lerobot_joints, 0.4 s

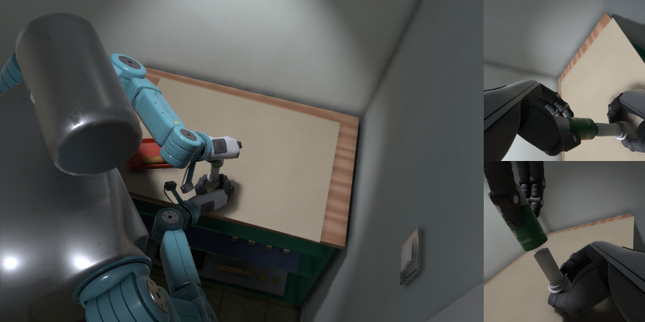R joints 32 4 -84 78 127 57 -13, 445 130 29, 47 78 -41, 86 -51 0, 27, tips 15 25 124, 22 67 125, 4 69 125. L joints 58 27 -78 126 3 -112 51, 450 124 154, 17 44 -88, -97 24 -6, 26, tips 15 -24 124, 24 -63 125, 6 -67 125. Torso joints 243. Base. Camera 56 -473 1201, 34 44 -83, 87 -49 10
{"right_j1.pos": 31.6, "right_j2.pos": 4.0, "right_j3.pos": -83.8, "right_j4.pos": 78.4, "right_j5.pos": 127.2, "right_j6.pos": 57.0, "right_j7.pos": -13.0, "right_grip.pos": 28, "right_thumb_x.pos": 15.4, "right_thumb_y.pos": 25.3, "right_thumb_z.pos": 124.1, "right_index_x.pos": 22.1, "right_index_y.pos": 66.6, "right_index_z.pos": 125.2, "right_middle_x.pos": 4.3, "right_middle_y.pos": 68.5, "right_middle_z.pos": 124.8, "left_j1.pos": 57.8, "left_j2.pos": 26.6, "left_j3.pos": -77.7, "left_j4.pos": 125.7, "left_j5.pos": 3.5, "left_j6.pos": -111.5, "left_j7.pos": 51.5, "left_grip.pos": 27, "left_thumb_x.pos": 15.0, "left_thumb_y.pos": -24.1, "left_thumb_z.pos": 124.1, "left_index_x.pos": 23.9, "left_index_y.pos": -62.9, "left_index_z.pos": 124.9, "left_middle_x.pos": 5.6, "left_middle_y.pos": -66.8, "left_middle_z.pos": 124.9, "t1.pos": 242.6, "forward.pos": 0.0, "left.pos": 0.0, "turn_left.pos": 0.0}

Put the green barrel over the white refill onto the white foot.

{"right_j1.pos": 31.6, "right_j2.pos": 4.0, "right_j3.pos": -83.8, "right_j4.pos": 78.4, "right_j5.pos": 127.1, "right_j6.pos": 57.0, "right_j7.pos": -12.9, "right_grip.pos": 13, "right_thumb_x.pos": 18.6, "right_thumb_y.pos": 57.1, "right_thumb_z.pos": 112.8, "right_index_x.pos": 20.4, "right_index_y.pos": 44.9, "right_index_z.pos": 117.2, "right_middle_x.pos": 3.8, "right_middle_y.pos": 57.6, "right_middle_z.pos": 120.7, "left_j1.pos": 55.5, "left_j2.pos": 27.2, "left_j3.pos": -81.8, "left_j4.pos": 122.2, "left_j5.pos": 0.1, "left_j6.pos": -107.0, "left_j7.pos": 54.8, "left_grip.pos": 12, "left_thumb_x.pos": 18.1, "left_thumb_y.pos": -55.5, "left_thumb_z.pos": 112.9, "left_index_x.pos": 21.6, "left_index_y.pos": -48.3, "left_index_z.pos": 119.9, "left_middle_x.pos": 5.3, "left_middle_y.pos": -50.7, "left_middle_z.pos": 118.1, "t1.pos": 242.5, "forward.pos": -0.1, "left.pos": 0.1, "turn_left.pos": 0.0}
